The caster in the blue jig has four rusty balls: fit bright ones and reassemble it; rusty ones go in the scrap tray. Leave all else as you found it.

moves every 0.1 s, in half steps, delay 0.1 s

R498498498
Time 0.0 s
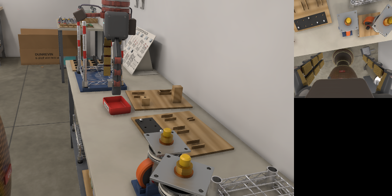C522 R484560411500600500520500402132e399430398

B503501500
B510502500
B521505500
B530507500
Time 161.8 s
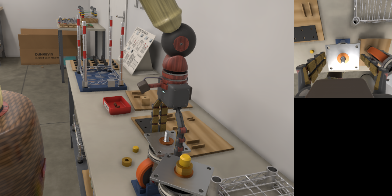C522 R521599409500600500533500406120e453450406

R498492498
R498486498
R498476498
R498466500
R498464500
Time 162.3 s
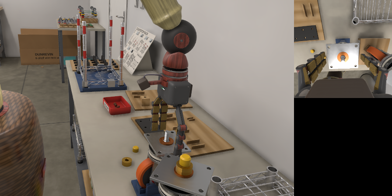C522 R521597409500600500533500406120e452449406

R498470500
R498484500
hold
hold
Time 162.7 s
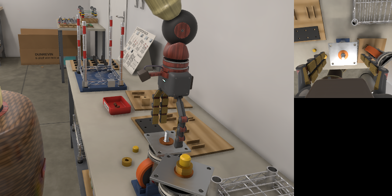C522 R521592410500600500533500406120e449446406

R498496498
hold
hold
hold
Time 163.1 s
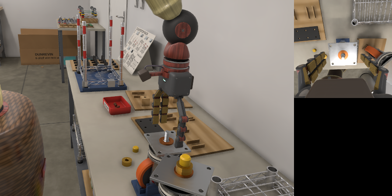C522 R521591409500600500533500406120e449446406

R498484500500500500460
R498470500500498500460
R496448500500496500460
R492440503500492500500
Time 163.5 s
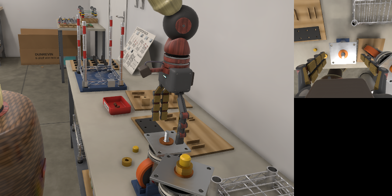C522 R521588410500600500534500406120e447445406

R477444519500476500500
R460460538500454500500
R438478560500426502460
R423492573500406502460
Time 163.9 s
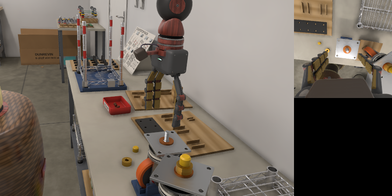C522 R517579413501600500549499413106e439440407

R415512581500398500460
R415526579502398500460
R428546566502414502500
R447562549502434502500
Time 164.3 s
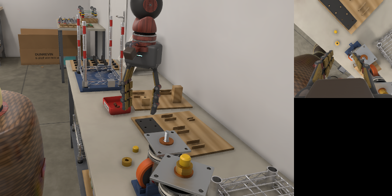C522 R501581429501600499593499462070e429437412

R468586528502460502500
R483602511502482500500
R494618502502496500500
R496622498
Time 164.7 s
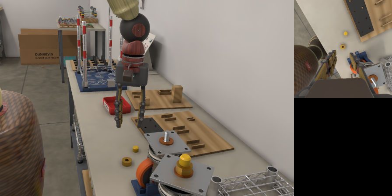C522 R494600436500600499600500495048e436443418

R498612498
R498592496
R498566496
R498544496
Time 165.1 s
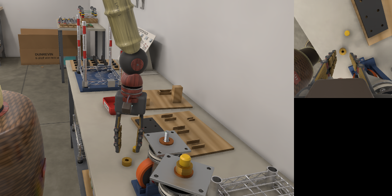C522 R494620436499600500600501495048e452456422

R500520498
R500506498
hold
R498498498
hold
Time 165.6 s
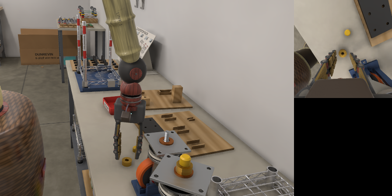C522 R494626436500600500600500494048e456460424

hold
R498508500e516510505
R496518502e521518509
R496526500e523524509
R498524500e520524507
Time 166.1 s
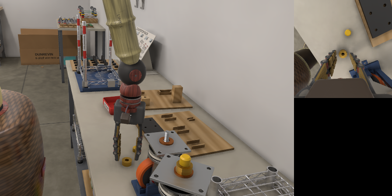C522 R494628436500600500600500494048e458462424

R498514498e514518505
Re508510502
hold
hold
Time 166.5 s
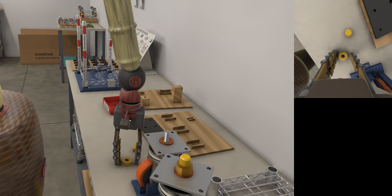C522 R493632437500600500600500494048e460465425

hold
R500498498500500500478
hold
hold
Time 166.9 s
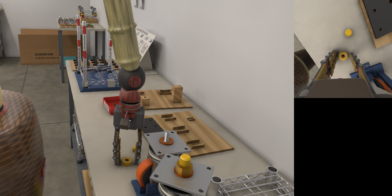C522 R494632437500600500600500494048e460465425

hold
hold
hold
hold
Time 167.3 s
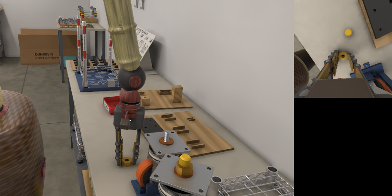C522 R494632437500600500600500494034e460465425

hold
R498494498
R498484498500500498493
R498468498
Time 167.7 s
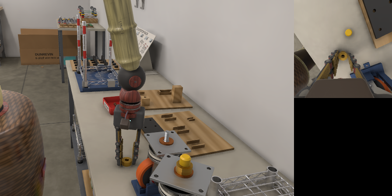C522 R493632437500600500600500494032e460465425

R500442498500498500500
R500414498500496502500
R506388494500490500500
R509372487500484500500
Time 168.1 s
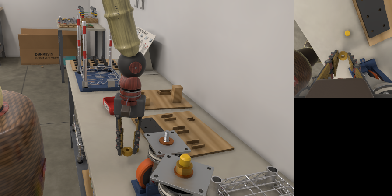C522 R494620436500600500600500496032e453457423

R519366479500472500504
R528368470500460502500
R541376456500442502500
R554388445500424502500
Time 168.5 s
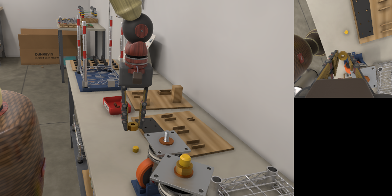C522 R498594432501600500598499518032e438442416

R564412434500406500500
R571436428500396500500
R566464430498400500500
R560484436498410500500
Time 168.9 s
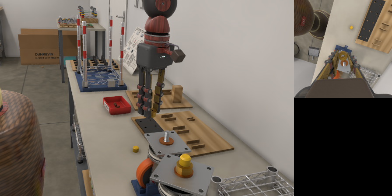C522 R511578419500600501568500574032e434437409

R547504449498428498500
R534518462500446498500
R517528477500468498500
R507528488500486500500
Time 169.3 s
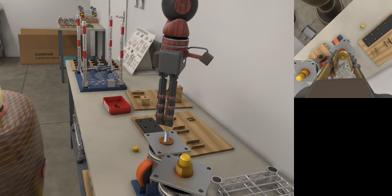C522 R519579411500600500531500595032e441440406

R500516496500496498500
hold
R498498500
hold
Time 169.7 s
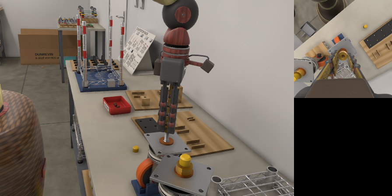C522 R520583409500600500524500597032e443442405

hold
hold
R498500498
R500504496
